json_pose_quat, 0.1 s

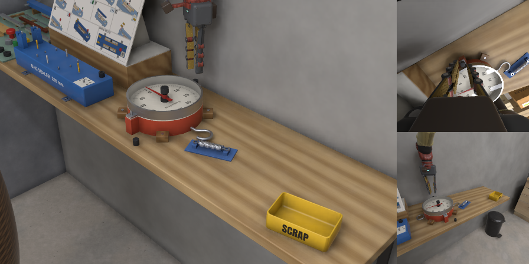R 793 -110 117, -1 0 -100, -58 -82 1, 23. Camera -236 -845 723, 68 48 -55, 58 -82 0
{"arm": {"position": [0.793, -0.110, 0.117], "rotation": [0.001, 0.953, -0.302, -0.007], "gripper": 0.023}}

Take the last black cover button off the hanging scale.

{"arm": {"position": [0.795, -0.112, 0.112], "rotation": [0.002, 0.953, -0.302, -0.003]}}
